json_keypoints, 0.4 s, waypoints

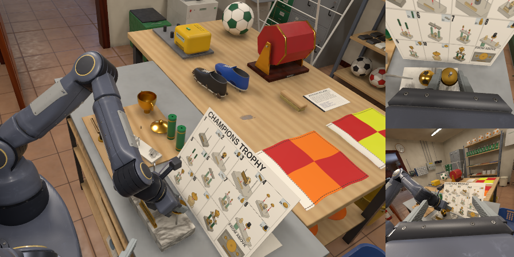R 284 -345 357, 75 66 -7, 65 -75 -12, 110. L 452 -122 145, 61 1 -79, 1 -100 0, 39. Base. Camera 155 -562 876, 44 62 -65, 86 -50 10
{"right": {"points": [194.0, -424.0, 365.8, 241.3, -296.0, 365.4, 325.9, -393.3, 349.2]}, "left": {"points": [378.7, -123.5, 240.0, 451.8, -151.9, 144.5, 451.3, -92.9, 144.7]}, "base": [0.0, 0.0, 0.000]}

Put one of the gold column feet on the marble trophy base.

{"right": {"points": [194.0, -423.8, 365.9, 241.3, -295.8, 365.3, 325.9, -393.2, 349.3]}, "left": {"points": [378.4, -122.7, 168.4, 451.5, -146.6, 73.1, 451.2, -97.5, 73.2]}}
